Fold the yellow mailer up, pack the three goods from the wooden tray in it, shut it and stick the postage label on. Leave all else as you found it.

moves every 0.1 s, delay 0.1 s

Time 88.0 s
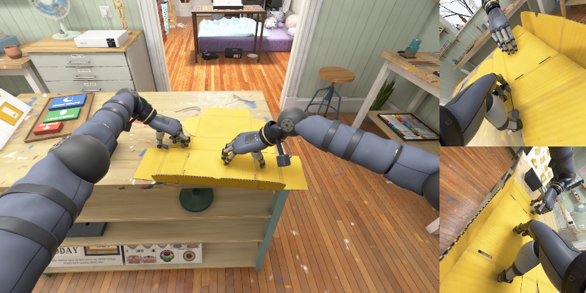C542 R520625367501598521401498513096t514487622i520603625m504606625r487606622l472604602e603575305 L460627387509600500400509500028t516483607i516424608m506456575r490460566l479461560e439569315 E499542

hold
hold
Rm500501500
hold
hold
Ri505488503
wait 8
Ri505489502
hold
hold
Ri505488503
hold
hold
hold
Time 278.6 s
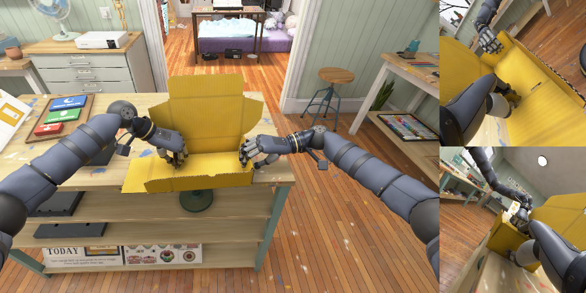C542 R523621362438578495422438493015t516535623i522565623m504565624r488567621l473581609e602591299 L464624366501599512400502494000t516458622i521447625m504448624r488449621l473450609e401587297 E499542

hold
R499518502l500496501
R499521502
R499521502
R499521502l500496501
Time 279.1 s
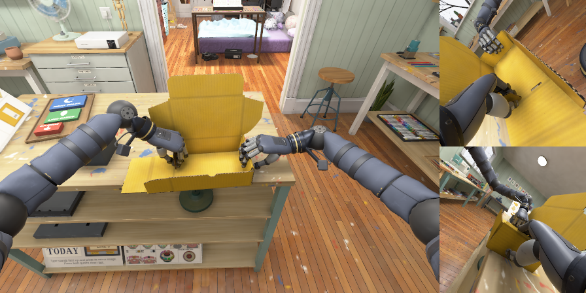C542 R523621362438578495422438493015t517536623i522565623m504565624r488567621l473583609e602592300 L464624367501599512400501494000t516458622i521447625m504448624r488449621l473450609e401587297 E499542

hold
hold
R499525502
R499528502
Rl500495501
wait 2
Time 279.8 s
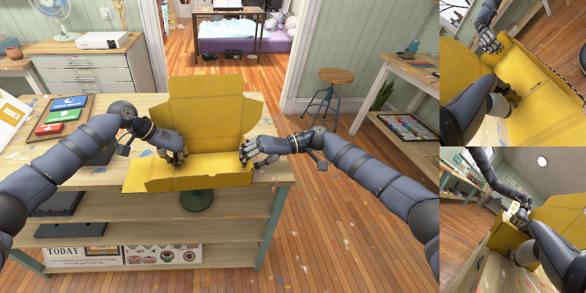C542 R523621362438578496422438493014t517537623i522567623m504565624r488568621l473586609e602592300 L464624367501599512400501494000t515458622i521447625m504448624r488449622l473450609e401587297 E499542

Rt503532484i498483496m500495498r500496499l500495501
Rt502527488i498486498m500497499r500497500
Rt501523490i499488498m500498499r500498500l500496501
Rt501520492i499488499m500498499
R498527502t501518493i499488498m500498499
Rt500516494m500498499l500495501
Rt500515495i500487498r500497499
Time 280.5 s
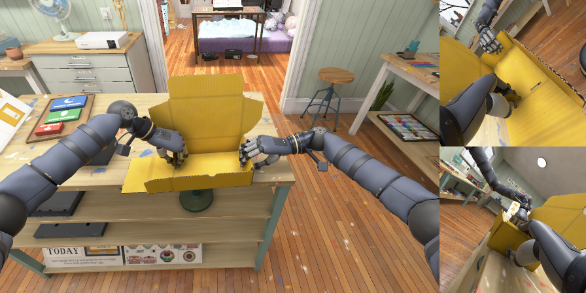C542 R523621362437578496423437492018t517537623i521571624m504567624r487569622l472588608e602592300 L464624367501599512400501494000t515458622i521447625m504448624r488449622l473450609e401587297 E499542

Ri500488499m500498499
Rt500514496r500497499
Rr501498500
Rt500513496
hold
hold
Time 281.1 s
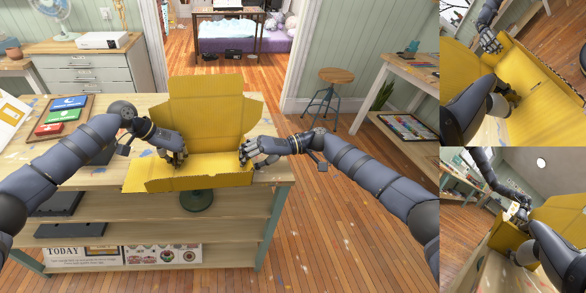C542 R523622362437577496423437493019t517537623i521573625m504569624r488571622l472588608e602592300 L464624367501599512400501494000t515458622i521447625m504448624r488449622l473450609e401587297 E499542

R498524502t501517494i499485498m500496499r500497499
R498522502t503530486i499477495m500493498r500495499l500493502
R498519502t504537479i499473492m500490496r500494498
R498517502t504538479m500490497 L495525498
R498515502r500495499l500494501 L495520498
R498513502i499479495 L495515498
L496509498
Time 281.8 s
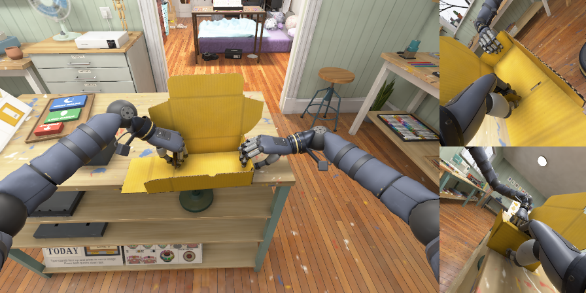C542 R523621361438579496422438493014t516537623i521566622m504565624r488568621l472587608e602592299 L464624366500599511400501495000t516458622i521447625m504448624r488449622l473450609e400587297 E499542

Rt505538478r500495499l500494501 L497505499
L497504500
L498504501
hold
Lt503471485i498518491m501508496r501504498l499501500
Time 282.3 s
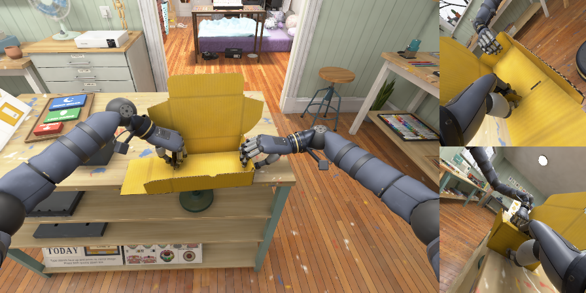C542 R523621361439579495421439493013t516537623i521565623m504564624r487567621l472586608e603592298 L464623365499600510400500495000t516458622i522447626m504448624r488449622l473450609e400586296 E499542

L498506501t501489496i499506498m500503499r500502499l499500500
Lt500501500i500499500m500499500r500499500l500499500
L498506502t500502500i501498500m500498500r500498500l500498500
L498506502t500503500i501497500m500497500r500497500l500497500
Lt500503500i500496500m500496500r500496500l500496500
Lt500507501i500492500m500493501r500491500l498488500
